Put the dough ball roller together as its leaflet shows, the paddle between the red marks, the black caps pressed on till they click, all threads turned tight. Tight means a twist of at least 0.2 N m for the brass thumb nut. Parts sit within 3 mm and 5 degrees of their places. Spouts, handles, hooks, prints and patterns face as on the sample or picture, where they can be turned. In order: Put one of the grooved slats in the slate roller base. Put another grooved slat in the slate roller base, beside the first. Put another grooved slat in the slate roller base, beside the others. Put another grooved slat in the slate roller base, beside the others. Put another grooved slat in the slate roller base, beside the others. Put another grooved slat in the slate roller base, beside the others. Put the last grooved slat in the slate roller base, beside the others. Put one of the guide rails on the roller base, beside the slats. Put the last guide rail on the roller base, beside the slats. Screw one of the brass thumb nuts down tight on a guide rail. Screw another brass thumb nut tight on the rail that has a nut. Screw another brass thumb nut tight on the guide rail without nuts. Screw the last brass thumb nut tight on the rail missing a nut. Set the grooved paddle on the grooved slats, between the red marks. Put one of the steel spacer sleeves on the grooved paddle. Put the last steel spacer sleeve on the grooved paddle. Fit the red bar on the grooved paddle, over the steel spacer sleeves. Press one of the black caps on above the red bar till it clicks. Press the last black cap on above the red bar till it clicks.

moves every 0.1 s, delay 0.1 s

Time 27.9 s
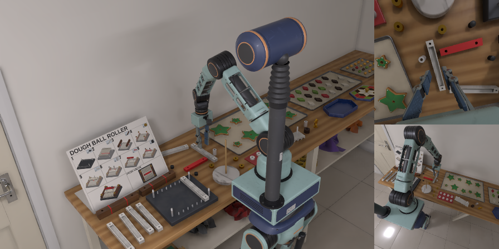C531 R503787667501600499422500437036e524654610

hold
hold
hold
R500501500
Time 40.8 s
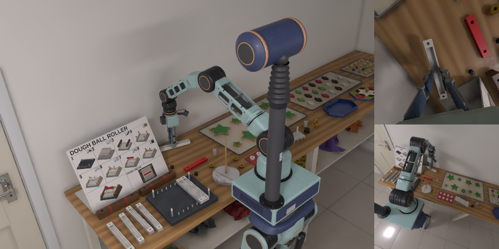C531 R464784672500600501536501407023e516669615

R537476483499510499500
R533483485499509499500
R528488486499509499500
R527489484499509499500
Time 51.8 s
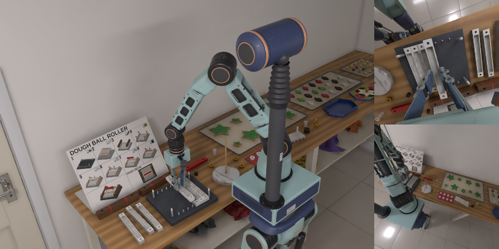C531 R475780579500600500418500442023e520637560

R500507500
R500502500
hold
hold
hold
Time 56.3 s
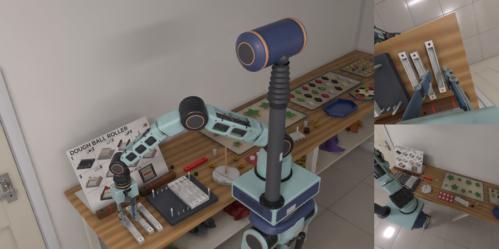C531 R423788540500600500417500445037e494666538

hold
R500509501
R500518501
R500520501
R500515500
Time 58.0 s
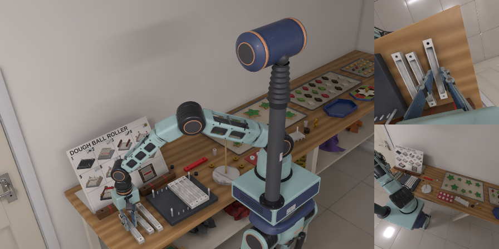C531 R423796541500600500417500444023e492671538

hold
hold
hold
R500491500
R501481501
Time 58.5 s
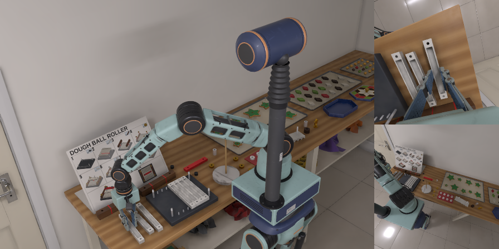C531 R423796541500600500417500444023e492671538

R505469504
R511462508
R518461513
R524466517500499499500
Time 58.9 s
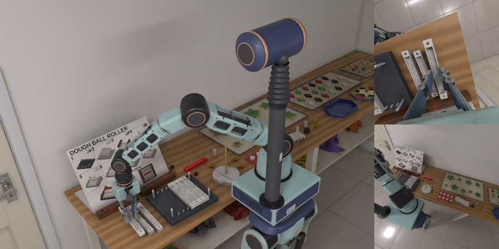C531 R425784542499600500417500444023e497662539

R523474517
R521481516
R523485517
R528485520
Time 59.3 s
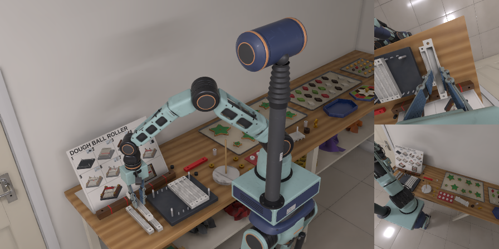C531 R435772550500600500417500444023e506650543

R535486526
R540489530500499499500
R537495528
R532501524
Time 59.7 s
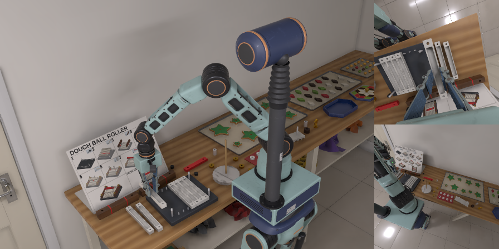C531 R449767560500600500418500443023e516640548

R526505519
R524508518501499500500
R526516519e503498505
R527525520
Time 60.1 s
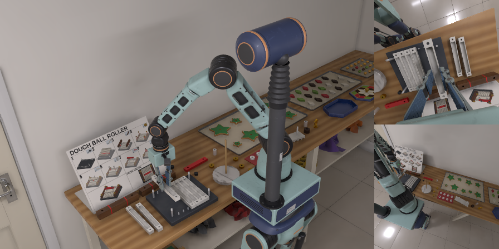C531 R462768569500600500418500442023e522636553

R520530516
R511529509
R505524503
R501516501
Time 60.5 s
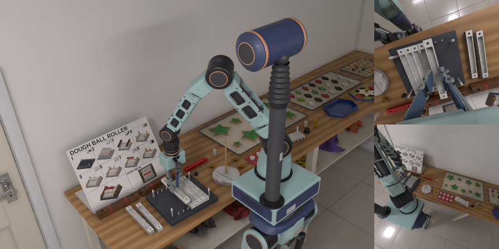C531 R470780576500600500418500442023e518638556

R500507501
hold
hold
hold
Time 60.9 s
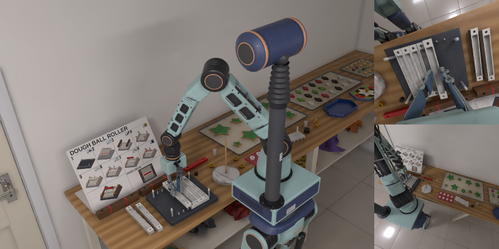C531 R471784576500600500418500442023e515640557

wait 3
R500502499
R499504499
R499506500
R500507500
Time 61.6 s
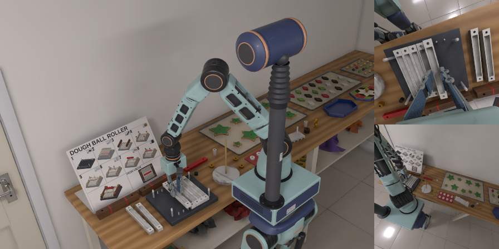C531 R471785576500600500418500442023e514641557

R501508500
R501507500
R500505500
hold
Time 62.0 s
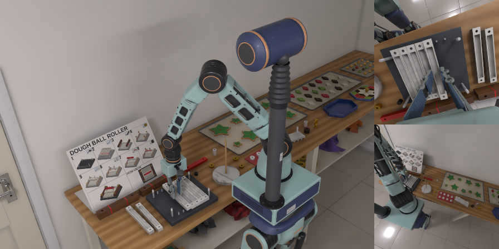C531 R471788576499600501419500442023e513642557

hold
R500502500499501499510
hold
hold
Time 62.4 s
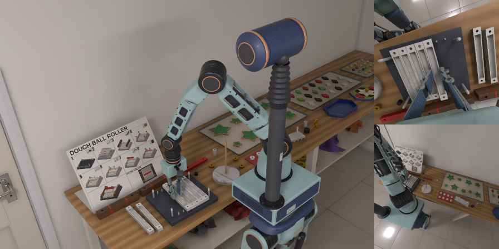C531 R471788576500600501419500442023e512642557

R500501501
hold
hold
R500500500
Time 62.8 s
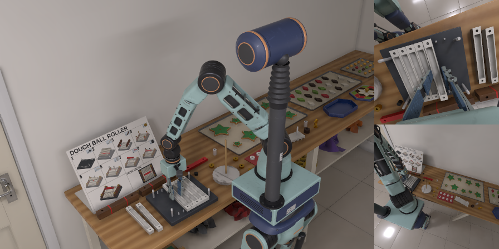C531 R471788576501600500418501442032e512643558

R500498500
hold
hold
hold
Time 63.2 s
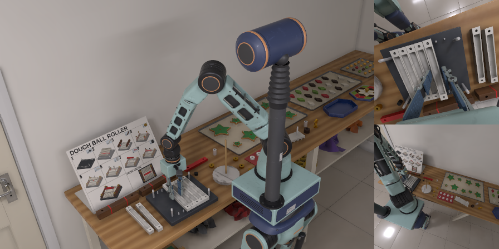C531 R471788576501600500418501442033e512642558

R500500500500500500477
hold
hold
hold
hold
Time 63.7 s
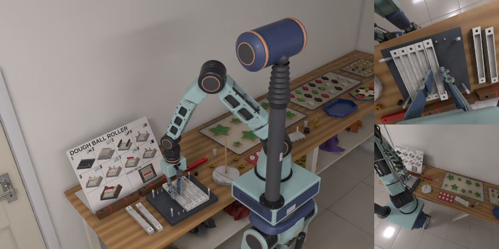C531 R471788576501600500418501442023e512642558

hold
hold
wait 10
R500497501499500501500
R500494501498500501500
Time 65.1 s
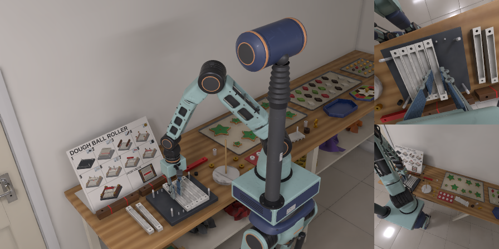C531 R471788576501600500419501442023e512642558

R501493501497501500500
R500494501
R500496501499500500500
hold
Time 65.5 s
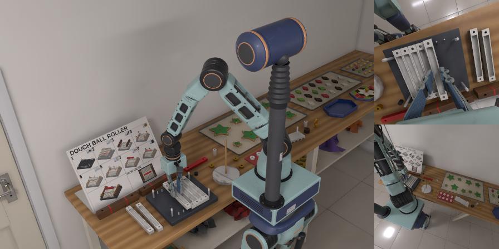C531 R471785576500600497418498443023e514641560

hold
hold
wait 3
R500501499499500499500
R500503499
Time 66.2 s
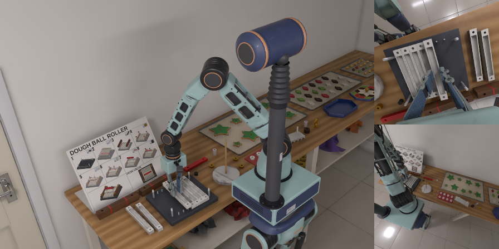C531 R471785576500600497418498442023e515641560

R500505499
R500506500
R500507500
R500506500
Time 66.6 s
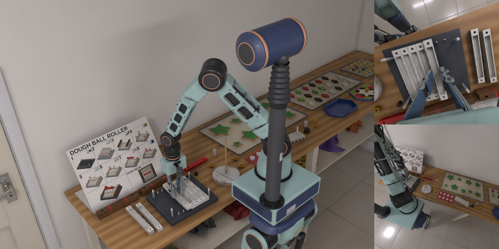C531 R471787576501600496418499442023e513642561

R499503499
hold
hold
R500502500499500500510
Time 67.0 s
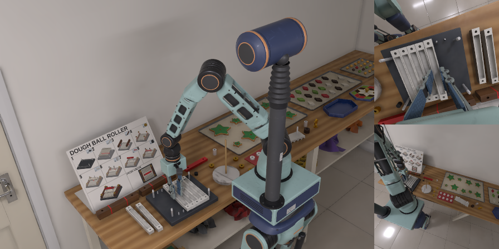C531 R471788576501600496418499442023e512643561

hold
R500502500
R500501500500500500500
hold
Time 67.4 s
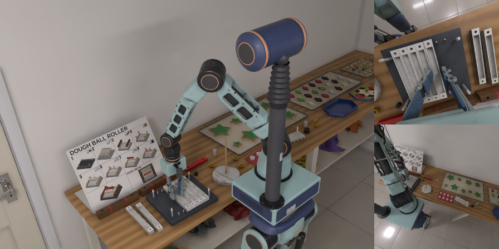C531 R471788576501600496418499442032e512643561

hold
R496491501
R490480502
R481472503501499500500
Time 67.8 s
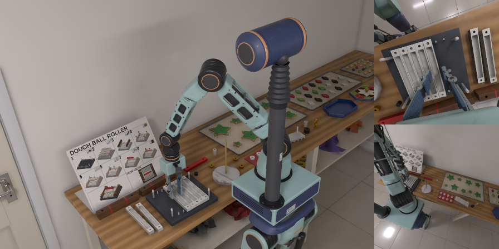C531 R469785576501600496418499442033e512642561

R475471505502499500503
R472474505
R475479505501499500504
R475480505
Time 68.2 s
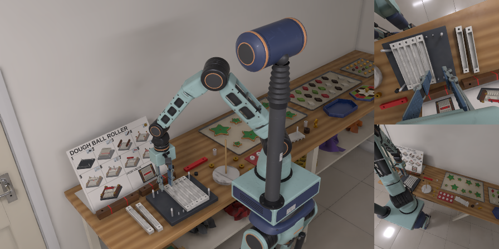C531 R459774578501600498419500442037e515640559

R474480505501499501500
R478484505
R486491504501500500500
R493497502501500500500
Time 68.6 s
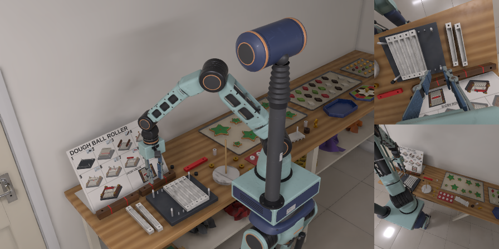C531 R449767580501600499420500440037e514641558

hold
hold
hold
B498502500
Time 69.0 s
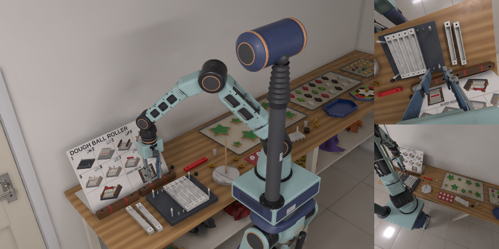C531 R448766580501600500420500440037e513642558

B492508501
B484516503
B477524504
B472528504
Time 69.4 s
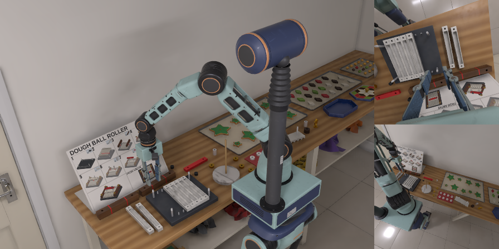C531 R447766573501600499420500440037e512642553

B471529504
B472528504
B477524504
B483517503
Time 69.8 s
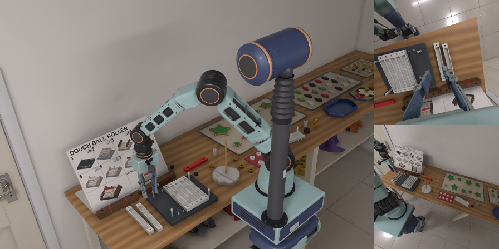C531 R445766554501600500421500439037e510642535

B492508502
hold
hold
hold
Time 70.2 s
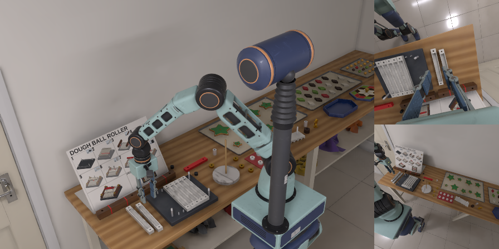C531 R444766550501600500421500439037e509642528

hold
hold
hold
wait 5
B500502500
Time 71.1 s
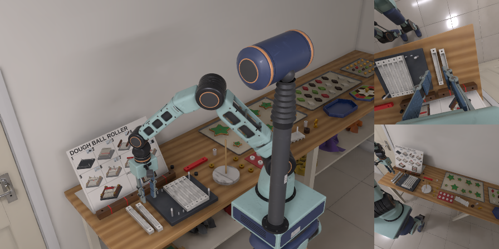C531 R444766550501600500421500439037e510642529

B500508500
B501516500
B501524500
B501529500
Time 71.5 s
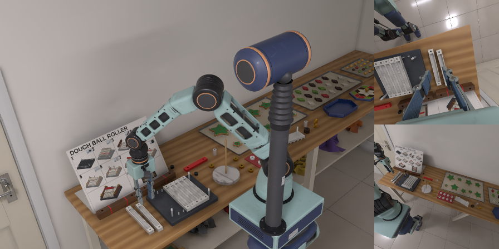C531 R441766547500600499421500439037e507642527

B500530500
B500526500
B500520500
B501513500
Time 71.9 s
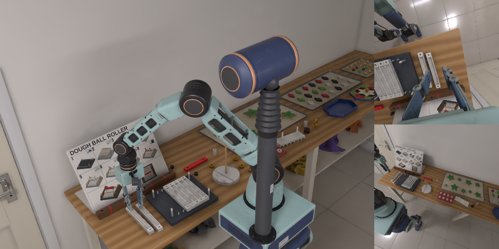C531 R431766539501600500421500439037e497642519

hold
hold
hold
hold
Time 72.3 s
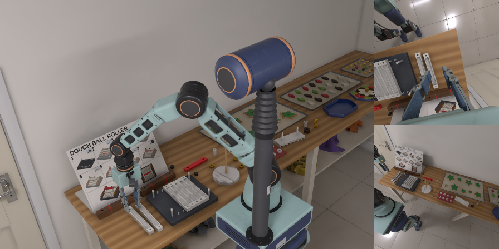C531 R429766538501600500421500439037e494642517

hold
hold
hold
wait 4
B500498500
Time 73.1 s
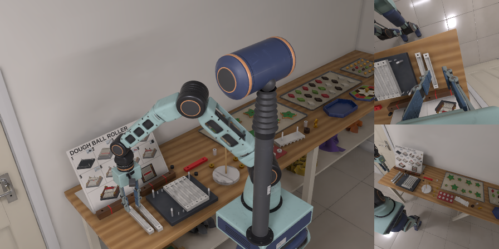C531 R429766538501600500421500439037e495642517

B500491500
B499483500
B499476500
B499471500
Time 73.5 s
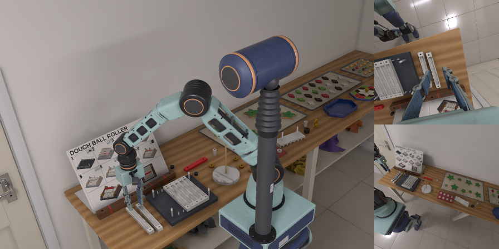C531 R433766541501600500421500439037e497642519

B499471500
B499474500
B499481500
B499489500
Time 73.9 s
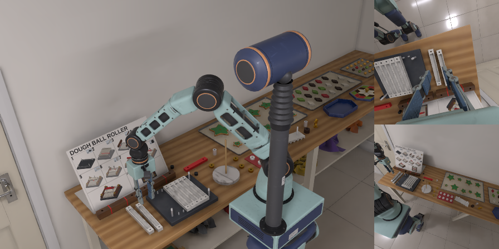C531 R443766548500600499421500439037e507642527

hold
hold
hold
hold
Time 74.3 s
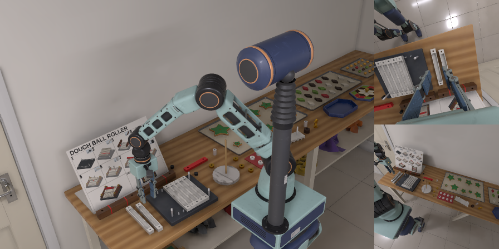C531 R444766549501600499421500439037e509642528

hold
hold
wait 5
R492506504
R484512508
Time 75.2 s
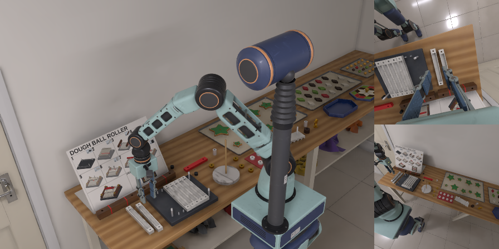C531 R444766549501600500421500439037e509642528

R479516510
R479517509
R479521509
R479525510
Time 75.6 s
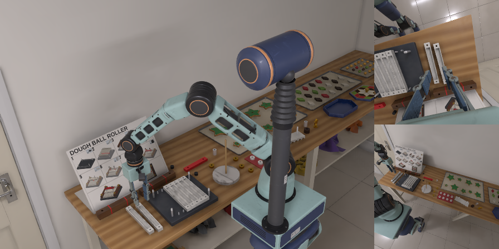C531 R435773553501600499421501439037e501649530

R481528509
R486528506501500501500
R492522504
R496514501
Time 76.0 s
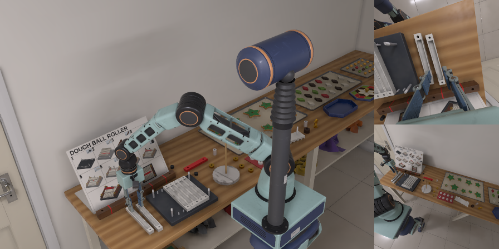C531 R428785556501600500421501439037e493660533

R499507500
R500502500
hold
hold
hold
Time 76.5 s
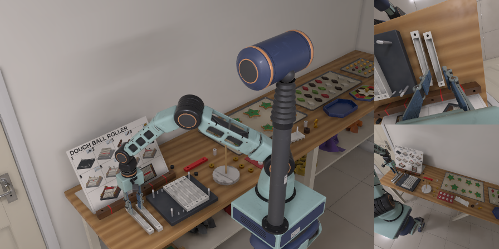C531 R427788557500600500421501439037e491662534

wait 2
R500507500500500500494
R499514499500500500491
R499516499
R499513500
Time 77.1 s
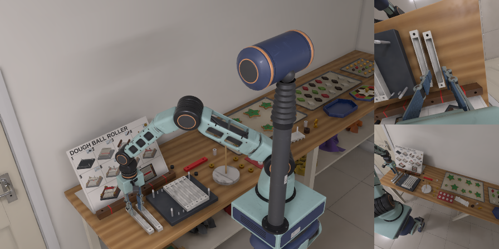C531 R427791556501600500421501439030e490664534

R500511500
R500508500
R500504500
hold
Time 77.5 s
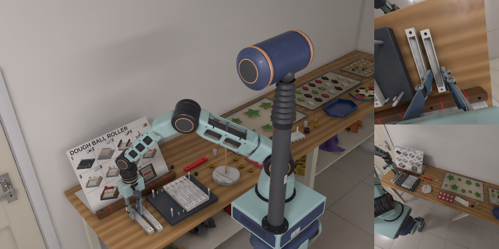C531 R427796556500600500421501439028e488667534

hold
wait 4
R500500500499500501482
hold
R500500501500501500500
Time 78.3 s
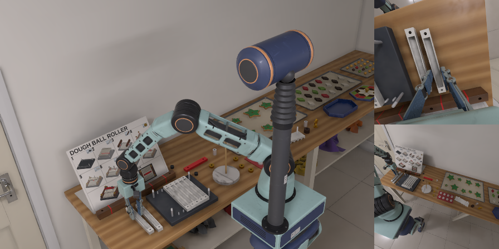C531 R427796556500600500421500439028e488666535

hold
hold
hold
hold
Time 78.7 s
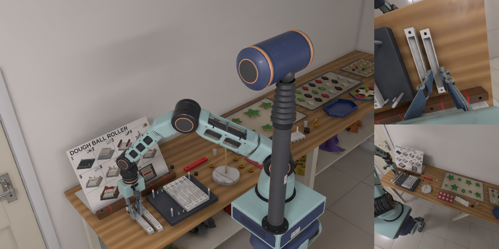C531 R427796556500600500421500439023e488667535

hold
R500490500
R501479500
R506464503
R512457506
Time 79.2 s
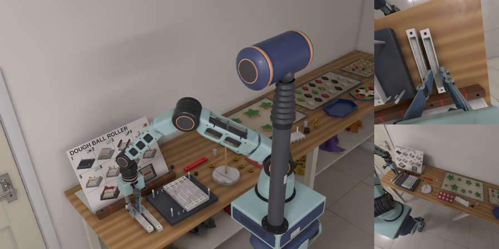C531 R427792556500600500421500439023e490664534

R517458510
R521465513
R522474514500501499500
R523479514
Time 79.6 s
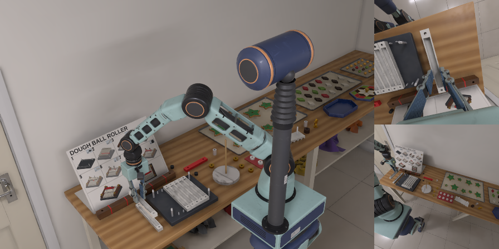C531 R434775560499600500421499439023e499651535

R530483518500501499500
R537486523500501500500
R536493522
R530502518500501499500
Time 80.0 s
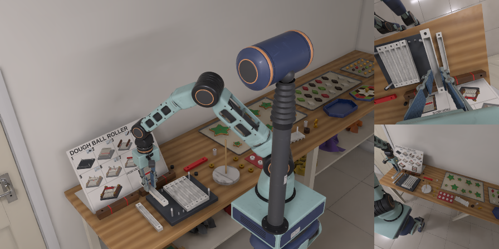C531 R446767568499600500420499441023e509643538

R527514516500501499500e503499506
R526523517500501499500
R521531513
R513534508500501500500
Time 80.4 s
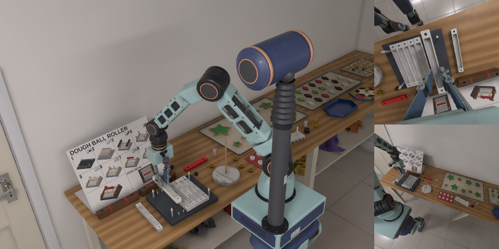C531 R459772576500600500419500442023e512641541

R506528503
R502518501
R500508500
hold
